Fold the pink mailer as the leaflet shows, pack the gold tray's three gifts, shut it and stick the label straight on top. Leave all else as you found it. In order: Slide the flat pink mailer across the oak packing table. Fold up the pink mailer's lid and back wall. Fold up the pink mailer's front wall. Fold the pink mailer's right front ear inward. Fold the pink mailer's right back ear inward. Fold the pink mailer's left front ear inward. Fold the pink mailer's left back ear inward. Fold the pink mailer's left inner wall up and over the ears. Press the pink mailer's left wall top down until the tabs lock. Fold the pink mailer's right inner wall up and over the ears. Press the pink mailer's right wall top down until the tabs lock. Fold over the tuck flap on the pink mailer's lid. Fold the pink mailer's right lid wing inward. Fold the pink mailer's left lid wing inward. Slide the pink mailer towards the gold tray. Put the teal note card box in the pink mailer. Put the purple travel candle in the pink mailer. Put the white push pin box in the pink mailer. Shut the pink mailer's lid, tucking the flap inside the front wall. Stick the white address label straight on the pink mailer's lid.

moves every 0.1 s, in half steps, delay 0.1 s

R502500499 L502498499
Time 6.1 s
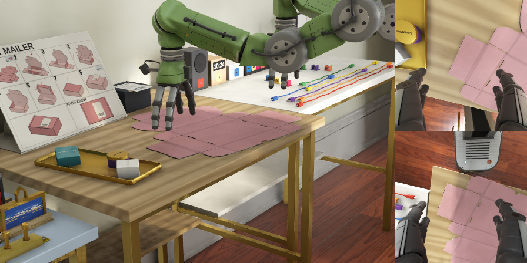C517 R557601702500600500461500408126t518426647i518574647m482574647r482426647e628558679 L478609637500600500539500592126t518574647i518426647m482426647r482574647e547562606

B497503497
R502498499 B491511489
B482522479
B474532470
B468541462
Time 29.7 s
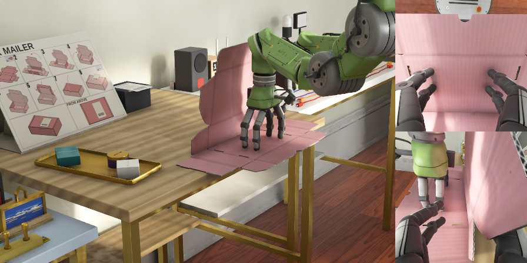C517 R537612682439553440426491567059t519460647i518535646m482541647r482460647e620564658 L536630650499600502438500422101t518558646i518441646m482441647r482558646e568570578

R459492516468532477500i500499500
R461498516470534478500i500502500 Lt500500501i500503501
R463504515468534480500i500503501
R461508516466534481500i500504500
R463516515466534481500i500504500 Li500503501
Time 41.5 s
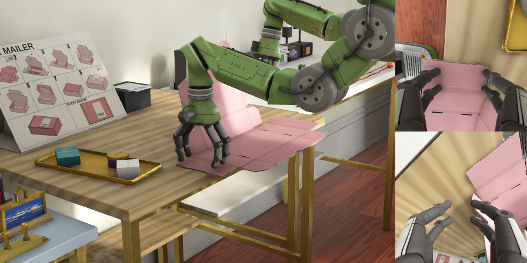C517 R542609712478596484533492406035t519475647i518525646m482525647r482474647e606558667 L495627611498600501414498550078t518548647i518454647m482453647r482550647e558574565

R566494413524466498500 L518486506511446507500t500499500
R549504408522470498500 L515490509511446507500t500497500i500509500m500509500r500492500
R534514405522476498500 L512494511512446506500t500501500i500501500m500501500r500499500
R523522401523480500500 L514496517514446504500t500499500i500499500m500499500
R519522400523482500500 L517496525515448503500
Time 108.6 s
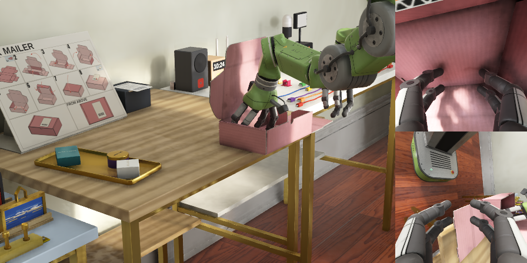C517 R595626700472569433447431450035t518474646i518525647m482525647r482474646e631553674 L529628661477593529422501437066t519541647i518459647m482459646r482541647e572566572

R474516477 Lt500497501
R470500470
R472490471
R479480481502500499500 Lt499497500i500500501
R488468489
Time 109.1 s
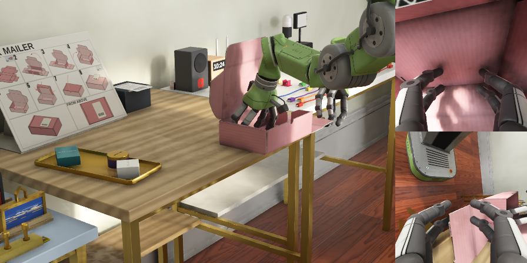C517 R589629695472568433447430451035t518474646i518525647m482525647r482474646e629557670 L529628661477593529423501436067t519541647i518458648m482459646r482541647e572566572

R492462494503500497500
R491460495r500501500
R487454490503498495500 Li500500501
R479450486505498493500r500502500
R472448481508498494500r500503500 Lt500499501i500501501
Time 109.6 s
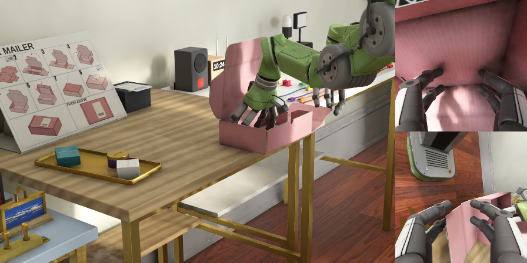C517 R587618692475572435445434448035t518474646i518525647m482525647r482472647e629551663 L529628661477593529423501436064t518539647i518458647m482459646r482541647e572566572

R467448478508498494500 Lt500500501
R463452476506498492500r500504500
R459458474506498492500r500505499
R453464471508498494500 Lt501500501
R451470468509498492500r500505499 Lt501501501
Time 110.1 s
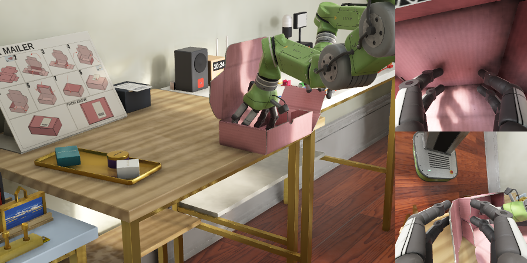C517 R579606686480578441442442443035t518474646i518525647m482525647r482473647e627545657 L529628661477593529423501436065t518539647i518459646m482459646r482541647e572566572

R452478469508498494500e485498479 Li500502502e502508493
R452484469506500495500
R452490469505500496500t500502500
R447494466504500499500t500507499i500495499m500496499r500509498
R440498464504500505500t500517497i500488497m500488497r500520496
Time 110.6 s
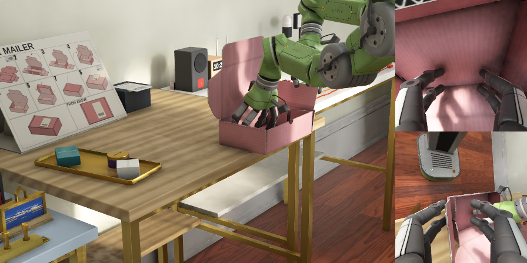C517 R570600680486584447439451438045t519464648i518525647m482525647r482465648e624543651 L530628662477593529423501436065t518542647i518461647m482459646r482541647e572565572

R436504462503502510500t499524495i500481493m500482494r500529492 Lt500499500i500497501m500501500r500499500
R443514469505502509500t500520495i500483494m500483494r500527492 Lt500495499i500499500m500507499r500493499
R462518482505502509500t500496502i500511503m500510503r500495502 Lt500492499i500506500m500512499r500488499
R498506507503502507500t500491503i500517505m500517505r500487504 Lt500495500i500505500m500508499r500492499
R535494531t500493503i500514505m500514505r500486506 Li500503501m500501500r500499500
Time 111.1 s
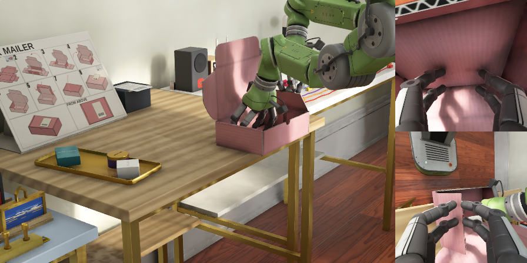C517 R556602671481586452441451436018t519480645i518514644m482515644r482484644e622547647 L528628661476593529423501436061t518540646i518463645m482467646r482533646e572565572

R552488548497502503500t500494501i500510501m500510501r500485503 Lt501497501i500501501m500496501r500504501
R553490555494500505500t500491500i500510500m500509500r500484501 Li500500502m500495501r500505501
R552496561492500506500i500509500r500490499 Lt501497500i500499501r500504500
R553500565492502509500t500494500r500498499 Lt501498500i500498501m500497500r500503500
R554510572489502514500t500498500r500503499
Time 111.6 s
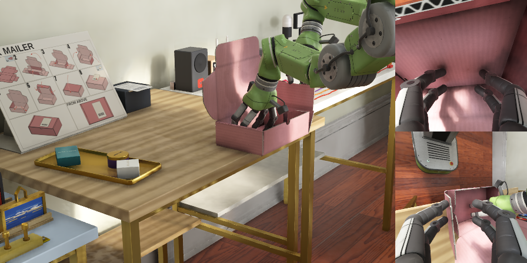C517 R570599685476582449443445439048t519468647i518531647m482532647r482463647e627544654 L529628661476593529423500436061t518541646i518464645m482464646r482536646e572565572

R554520580485502520500r500504499 Li500497502m500498500r500502500
R554532585483504524500t500501500
R550544583485506525500
R535564556489508524500 Lm500499500
R516578523494508521500 Lt500498501
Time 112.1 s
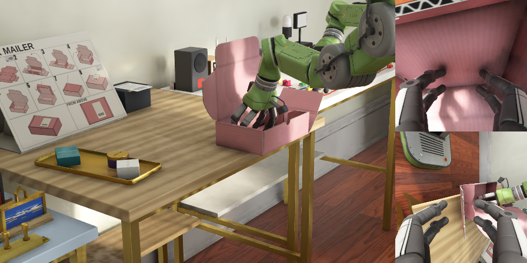C517 R582605704460569440453428449050t519467647i518533647m482533647r482467646e630545671 L529628661476593529423500436061t518541646i518464645m482462646r482538646e572565572

R503564503499506514500
R497538500501502507500
R499516498 Lr500501500
R499506498
R497502500502502499500
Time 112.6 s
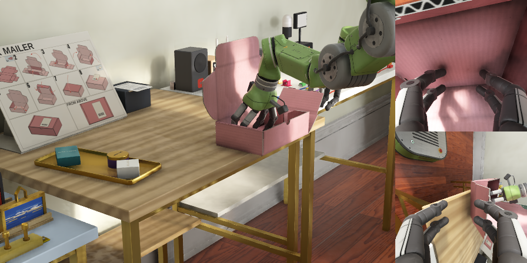C517 R585618707450561439461421453049t519467647i518533647m482533647r482467646e632553676 L529628661476593529423500436061t518541646i518464645m482461646r482539646e572565572

hold
R494500499500500500500
R477504488497498503500
R457508476494498505500
R451506468494500505500
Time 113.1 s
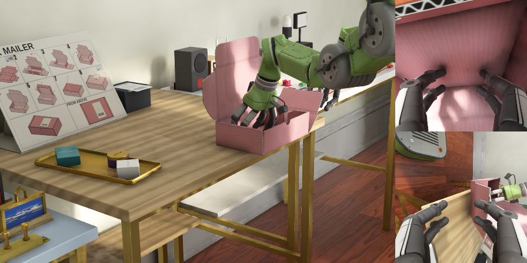C517 R582619706449560438462420454049t519467647i518533647m482533647r482467646e631554675 L529628661476593529423500436061t518542646i518465645m482461646r482539646e572565572

R454500465495500504500
R457496463497500503500
R458496462
R460494460498500501500
R461494462497500503500
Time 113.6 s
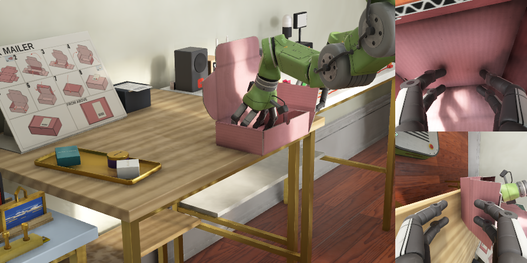C517 R571618697448557436464418456049t519467647i518533647m482533647r482467646e628556669 L529628661476593529423500436061t518541646i518465645m482461646r482539646e572565572

R461494462
R461494462m500501500
R463490461
R463488461503500497500
R469488466514500489500i500501500
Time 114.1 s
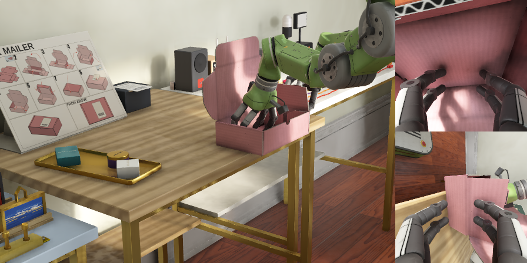C517 R561616687447555436465417457049t519467647i518532647m482532646r482467646e626557662 L529628661476593529423500436061t518541646i518465645m482461646r482539646e572565572

R473492470523500481500
R480498478529502479500i500503500m500503500
R486504483531502478500
R490506488531500478500i500504501m500501500
R491506492531500478500m500499500
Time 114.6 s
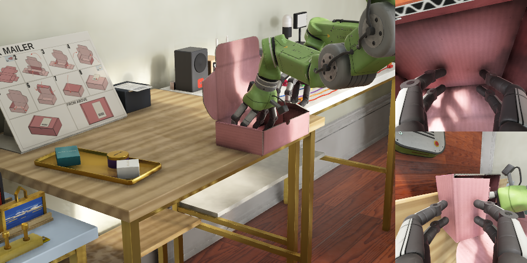C517 R556615680458577452451436440049t519467647i518532646m482534646r482467646e627558648 L529628661476593529423500436061t518541646i518465645m482461646r482539646e572565572

R492508494531502478500
R491508492531502478500
R492510491531502478500
R492510494532502479500
R493512495532502479500
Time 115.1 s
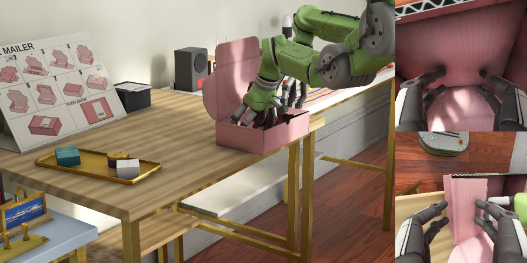C517 R555616679474593474442463428051t519467647i518534647m482533646r482467646e626558642 L529628661476593529423500436061t518541646i518464645m482461646r482539646e572565572

R493512495530502480500i500500501
R496514498526500481500
R498518501522500482500i500499500
R501518504516502487500
R501518504509502492500t500503499m500498500r500502500
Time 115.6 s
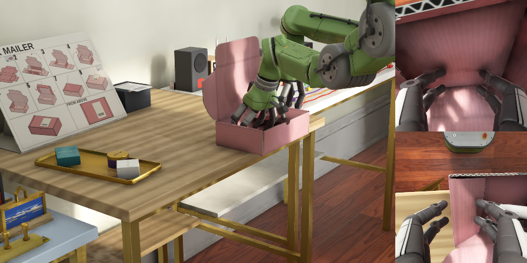C517 R555619679491600499437493423051t519467647i518535647m482533646r482467646e624559637 L529628661476593529423500436061t518541646i518464645m482461646r482539646e572565572

R502518506506500495500t500505500m500495500r500505500
R502518506505500496500t500505500
R504516505503500497500t500504500m500499500r500505500
R504516505503500497500t500505500m500501500r500505500
R502516506503500497500t500505500r500505500
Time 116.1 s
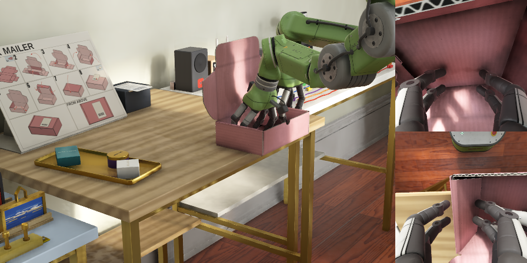C517 R555623680495600505436501423045t519473647i518534647m482530646r482471646e624561637 L529628661476593529423500436061t518541646i518464645m482461646r482539646e572565572

R502516506503500497500t500505500r500504500
R503514503t500505500r500504500
R501512502t500505500r500504500
R500510503t500505500r500504500
R500508503497500500500t500505500r500504500
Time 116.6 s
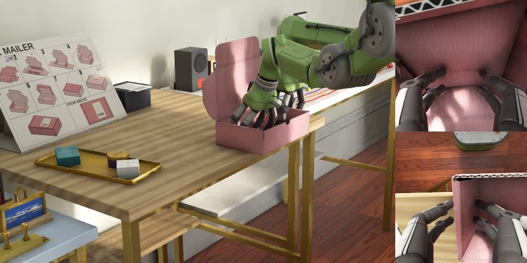C517 R556626681496600507436503423037t519480647i518534647m482532646r482478646e624562637 L529628661476593529423500436061t518541646i518464645m482461646r482539646e572565572

R501506504493500503500t500505500r500504500
R501504504491500508500t500505500r500504500
R501504504491500508500t500505500r500504500
R503504503491500508500t499500500r500504500
R503502503489500509500t500499500r500504500
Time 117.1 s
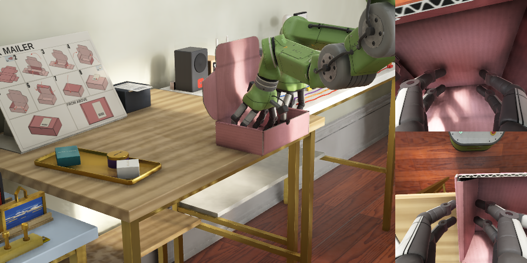C517 R556626681491600501437496423031t519487647i518535647m482533646r482484646e625562638 L529628661476593529423500436061t518541646i518464645m482461646r482539646e572565572

R500502503489500509500m500500501r500504500
R501502504489498506500i500499500r500504500
R501502504491498508500m500499500r500505500
R501502504491500508500t500511495i500482496m500482496r500515494
R500500503491500508500t500523488i500464488m500464487r500530482
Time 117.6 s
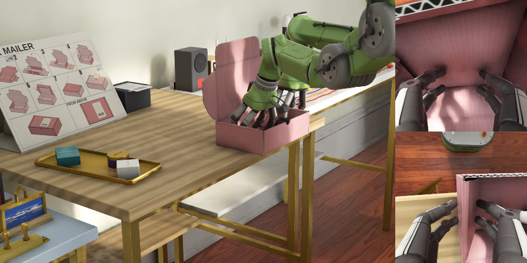C517 R557626681485599493438485423034t518486647i518536647m482535647r482488647e626562639 L529628661476593529423500436061t518541646i518464645m482461646r482539646e572565572

Rt500531481i500451477m500451476r500541469
R497496500i500462482m500461481r500539470
R497492500i500464483m500464482
Rt500526483m500464482
R496490498
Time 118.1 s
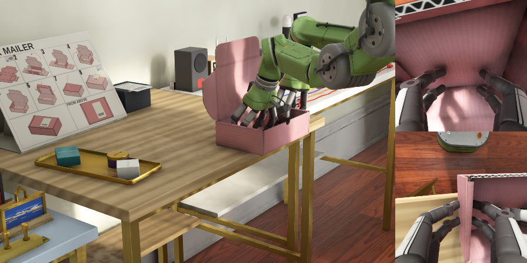C517 R557627682482598489438480424016t518493644i518525645m482524645r482492645e627562639 L529628661476593529423500436061t518541646i518464645m482461646r482539646e572565572

R496488498
hold
hold
R496488501497500503500
R496486501495500504500
R496484501495500507500
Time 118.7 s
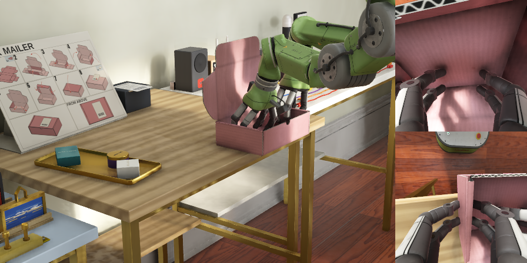C517 R558627682482597487438478424016t518493644i518524645m482524645r482493645e627562639 L529628661476593529423500436061t518541646i518464645m482461646r482539646e572565572

R496484501495500507500
R496484501495498507500
R493484501495498507500
R493484501
Ri500468482m500468482r500535473
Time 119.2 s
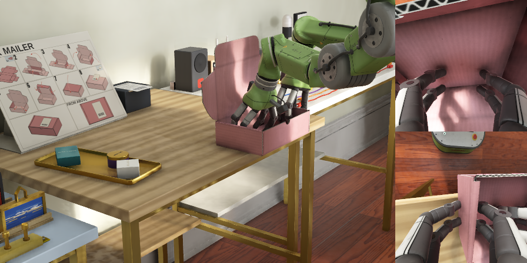C517 R558626682478596483439473425004t518496643i518516643m482516643r482495643e628562640 L529628661477593529423501436061t518542646i518465644m482461646r482539646e572565572

Rt500522486i500472485m500471484r500533475
hold
R492486499501500502500t500517489i500479489m500478489r500527482
R492486499507500497500t500506497i500492497m500492497r500510495
R490486498515500490500t500499500i500501500m500501500r500499500
R490488498517500486500
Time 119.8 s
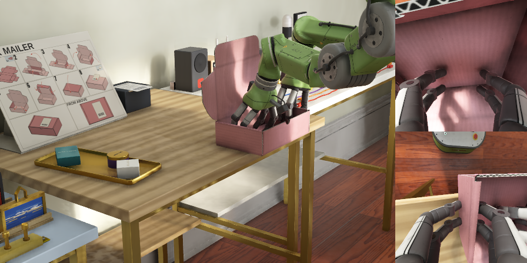C517 R558626682481597487439478424005t518494644i518516643m482516643r482494644e627562639 L529628661477593529423500436061t518542646i518465644m482461646r482539646e572565572

R492490499519502485500t500500499i500502500m500502500r500500499
R493496498519502485500t500500499i500503500m500503500r500500499
R493500498517500489500t500493500i500507501m500507501r500494500
R494500499511500491500t500486501i500509502m500509502r500486501
R497500500506500495500t500485502i500508502m500508502r500485501
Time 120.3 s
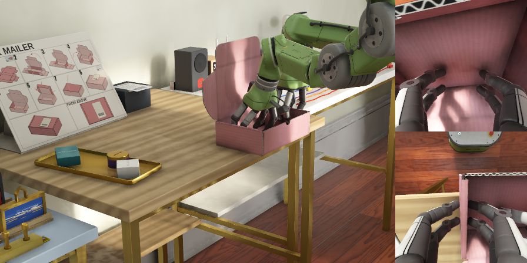C517 R557625682493600503437498423017t518488644i518521644m482521644r482489645e625561637 L529628661476593529423500436061t518541646i518464645m482461646r482539646e572565572

Rt500491502i500504502m500504502r500490501
Ri500500501m500501501r500496501
R498502501i500498501m500498501
hold
hold
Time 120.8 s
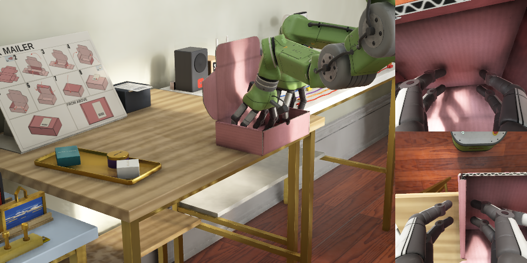C517 R557625682494600505436500423033t518476646i518525646m482525646r482476646e625561637 L529628661476593529423500436061t518541646i518464645m482461646r482539646e572565572

hold
hold
R498502501
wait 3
R501478502499502498500
R504454502
R504444502499502498500
R505448503497502497500
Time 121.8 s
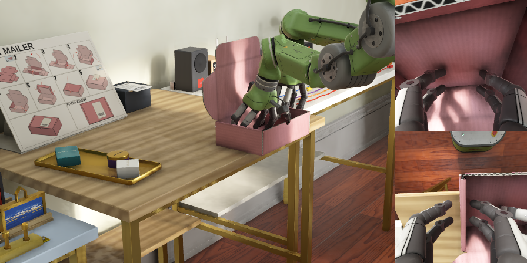C517 R558620682495600504436500423032t518476646i518524646m482524646r482476646e625560637 L529628661476593529423500436061t518541646i518464645m482461646r482539646e572565572

R514466514
R520486525
R515506521
R507516512
R501524504
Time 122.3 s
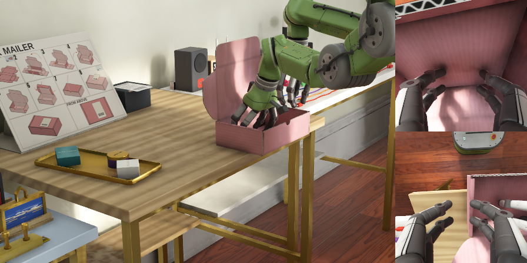C517 R562613685496600503435500424032t518476646i518524646m482524646r482476646e626557638 L529628661476593529423500436061t518541646i518464645m482461646r482539646e572565572

R500528503i500501501
R500524500i500503502m500501501
R499520498i500506503
Ri500508503m500504502
Ri500509504m500505502
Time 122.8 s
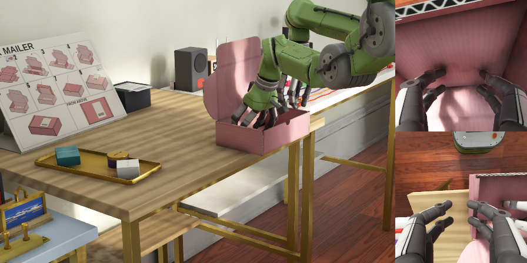C517 R562615686495600503435499424026t518476646i518518644m482521645r482476646e626558638 L529628661476593529423500436061t517541646i518464645m482461646r482539646e572565572

R499514498500502497500t500497500i500513504m500509502r500497500
R503490500497504500500t500491500i500521503m500516502r500491500
R507460505492506506500t500489500i500527502m500522501r500488500
R516438513480512516500i500526501r500491500
R529434523466520525500i500507499m500504499
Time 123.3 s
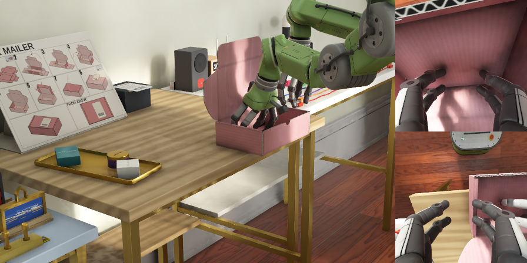C517 R563611686493600500433495426050t518469646i518534648m482534647r482469647e627556639 L529628661476593529423500436061t518541646i518464645m482461646r482539646e572565572

R534436529457524527500i500495499m500497499
R531440532455526527500i500491499m500495500
R519444533455530521500i500493500
R505448535456532515500
R491452536456534510500m500499500
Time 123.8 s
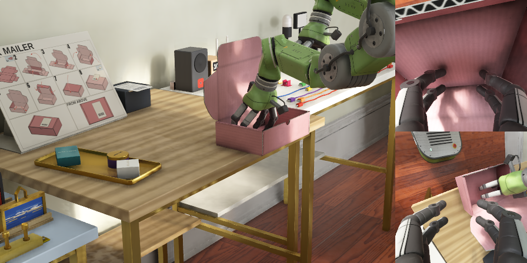C517 R570594692467589470425456451056t518465646i518537647m482537647r482465646e631546647 L529628661476593529423500436061t517541646i518464645m482461646r482539646e572565572

R482454538455536505500
R475456539454536501500
R471458537455534498500
R468460536453532497500
R467460535454532494500
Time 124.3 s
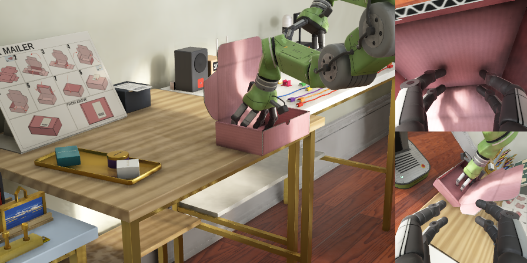C517 R564579702449568448419442504055t518465646i518535647m482536647r482465646e626532667 L529628661476593529423500436061t518541646i518464645m482461646r482539646e572565572

R460464527454532491500
R449468510453530489500
R432474483455528485500
R419482458461524483500
R417490436473516486500
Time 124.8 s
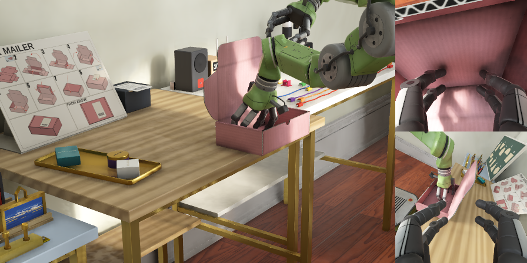C517 R553570705440551438420460545055t518465646i518535647m482536647r482465646e622532674 L529628661476593529423500436061t518542646i518465645m482461646r482539646e572565572

R423496424485508491500
R427498420493502495500
R437500425499498498500
R469506443508492509500
R503512459518486522500
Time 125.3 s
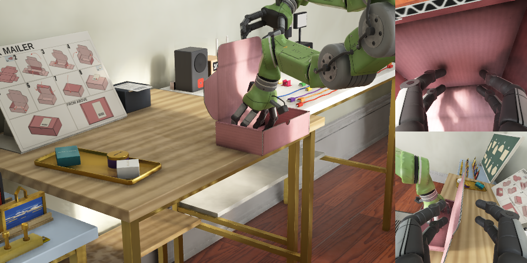C517 R533568686440547436421473555055t518465646i518535647m482536647r482465646e616534664 L529628661476593529423500436061t518541646i518464645m482461646r482539646e572565572

R523514471527482530500
R529514479532482533500
R522514490533480535500
R510516500535478536500
R504518505537478537500
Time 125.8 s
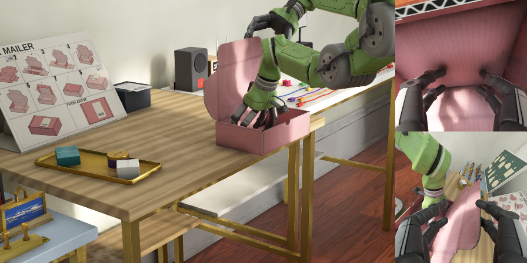C517 R538572678437547438427438529055t518465646i518535647m482536647r482465646e622543655 L529628661476593529423500436061t518541646i518464645m482461646r482539646e572565572

R504518505537478537500
R504518505537478537500
R505516506539478535500
R507516505539478535500
R507516502539478535500m500499500
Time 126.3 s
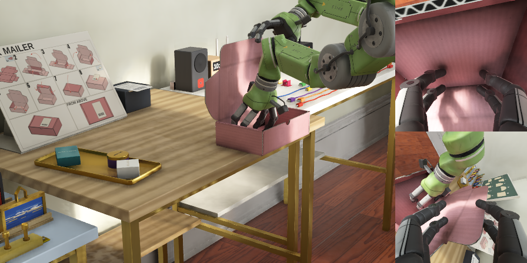C517 R539576679433546441448415493055t518465646i518535647m482536647r482465646e624548653 L529628661476593529423500436061t518541646i518464645m482461646r482539646e572565572

R507514499541478534500
R509514498541478534500
R509516498541476534500m500498500
R509520498541476534500m500497500
R509528498542476533500r500498500
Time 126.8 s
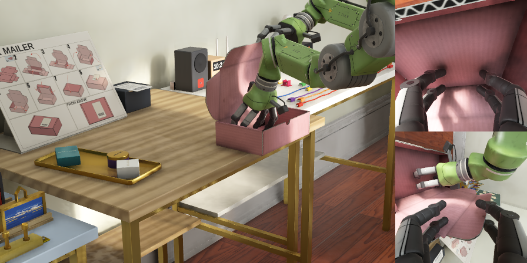C517 R542580679430545444485415450055t518465646i518535647m482536647r482466646e628556650 L529628661476593529423500436061t518541646i518464645m482461646r482539646e572565572

R509536498540474530500
R506544498530478524500r500495501
R502550499520484515500r500493501
R496552501505494503500r500492501
R493552503492502494500r500492501
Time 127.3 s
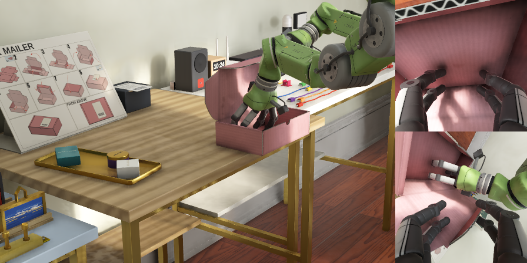C517 R544588678429545445511431429055t518465646i518535647m482536647r482469647e630561648 L529628661476593529423500436061t517541646i518465645m482461646r482539646e572565572

R488550504479512484500r500491500
R487544506470522476500m500496500r500491500
R485536504467524475500r500492500
R487526503472520479500m500494500
R491516502483512485500m500493500r500501500
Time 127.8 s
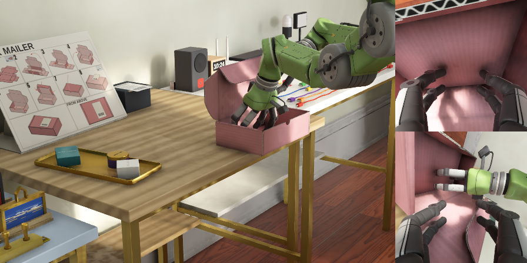C517 R543598679428544446493418443055t518465646i518535647m482539647r482461647e629563649 L529628661476593529423500436061t517541646i518465645m482461646r482539646e572565572

Rm500492499r500504500
Rm500491499r500505500
hold
Rm500490499
Rm500490499
